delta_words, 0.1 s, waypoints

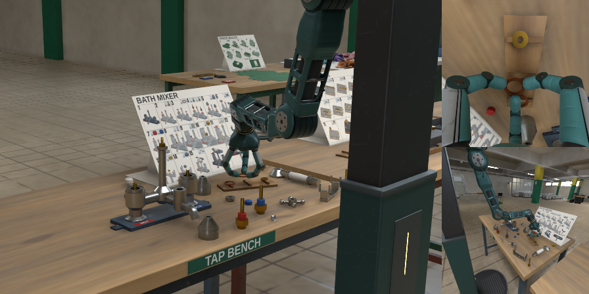R 76 575 1980, -2 100 3, -14 3 -99, 29, tips 0 -25 137, 19 11 137, -19 11 136. Base. Camera 1465, 0 24 97, 100 -1 0

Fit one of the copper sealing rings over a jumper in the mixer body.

R left 70 up 20 away 10 tipaway 2 ccw 2 tipleft 2 close 14t500503499i496497498m504497498 B500500500
